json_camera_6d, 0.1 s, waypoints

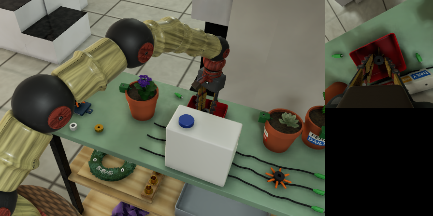R 169 3 1231, -3 71 70, 71 51 -49, 39. Base. Camera 914, 1 -71 -70
{"arm": {"position": [0.169, 0.003, 1.231], "rotation": [0.702, -0.488, 0.519, 0.712, 0.506, -0.487], "gripper": 0.039}, "base": [0.000, 0.000, 0.000]}

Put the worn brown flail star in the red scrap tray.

{"arm": {"position": [0.170, 0.004, 1.232], "rotation": [0.702, -0.488, 0.519, 0.712, 0.508, -0.486], "gripper": 0.052}, "base": [0.001, 0.000, 0.000]}
